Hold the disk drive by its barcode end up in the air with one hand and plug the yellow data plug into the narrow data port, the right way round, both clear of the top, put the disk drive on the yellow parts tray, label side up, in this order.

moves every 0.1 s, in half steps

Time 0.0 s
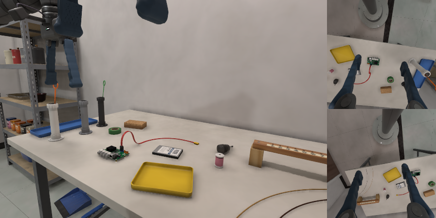C512 R483488303500600500417500556124e547443252 L427510379500600500417500556124e346464392

L500500500500500500495
R507508514501512498500 L508506509501490498500
R518522534504530498500 L522514527505474494488
R533542563507554498500 L540524548509452489500
R546560587508574499500 L556532567512432484481
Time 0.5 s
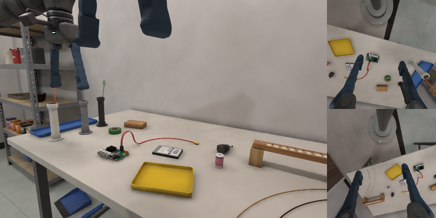C512 R486492309501600502428499570124e547445254 L431513383503600503409501542107e347465392

R556570604513588500500 L565538580513418479500
R561576613516596500500 L570542587511412475493
R562576615516598500500e501570535 L572544588511410472500
R562576615517598502500e497574540 L573544590508410470492
R558576616517598504500 L573544590507410467500
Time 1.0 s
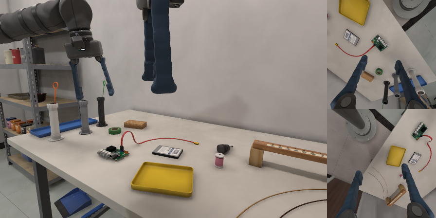C512 R498506331503600509485491599124e547456260 L444521400514598515403516484089e353473394

R556578619519600506500 L573542590504412464493
R549578621520600507500 L573542590501412462500
R542578623519600509500 L573542590500414460492
R533578627521598510500e466586561 L573544590500414457500e534570495
R524578629522598511500e457584566 L572544588497416455492e536574492
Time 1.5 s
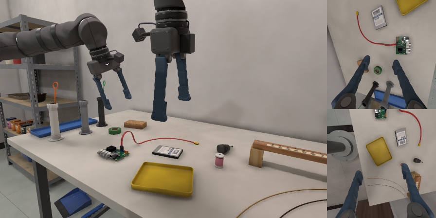C512 R506520353506598516546483587124e543471271 L457529416524594526431535437074e360484394

R515578629522598514500e452568567 L572544588495416454500e538572490
R507576633524596515500e446552569 L572542588492418451493e538558490
R500576632523594517500e441536571 L573542590491420450500e538544493
R496574634524594518500e433534572 L573542590488422447492e539538491
R494574632526596519500e427528572 L573542590487422444500e542540491
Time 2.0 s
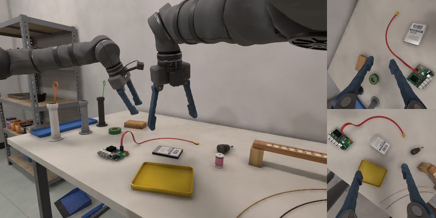C512 R508537381509596525593483531124e532482285 L473538436537585538495543410051e368495393

R494574629529600522500e423526571 L573542587486424443492e546538490
R493574621529600525500e420532565 L573542587484426442500e550536488
R494576611529596525500e418534559 L572540588481428439494e556540485
R494580595523574520500e415536553 L570538584480434440500e560540483
R496588581516546512500 L565536580482440442497e560538480
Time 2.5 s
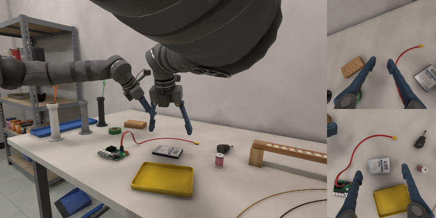C512 R507551402513594532596497472124e515487299 L486546452545575548548524416037e379502390

R496584560509520505500 L554530565484450452500e554534480
R497572534 L542524549487462460500e543524484
R497552516 L528516532491474474500e529512491
R499532504 L517508520496484483500e515502497
R500516503 L509504511498492490500e507496501
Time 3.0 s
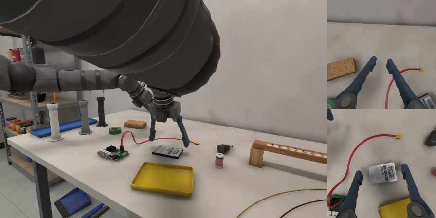C512 R506565409513593534593500464124e504494304 L494551462550568554572501431034e387506388

L505500507
R499504502
hold
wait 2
R500502500500500500494
R500510497
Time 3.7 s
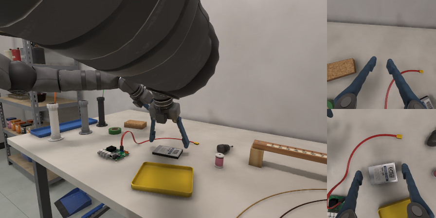C512 R506565409514593535593500464124e503494304 L495551462551567554573500431034e388505388

R498520496500498500490
R500530494
R500532497
R501528498
R500520500
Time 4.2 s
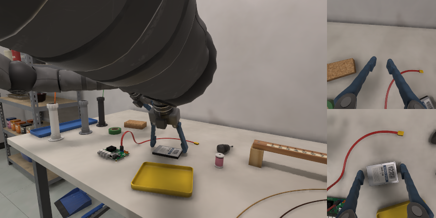C512 R506570409513593535594500465114e503497304 L495551462551567554573500431034e388505388

R500514500
R500508500
hold
R500502500
R500500500500500500460
R500500500500500500460
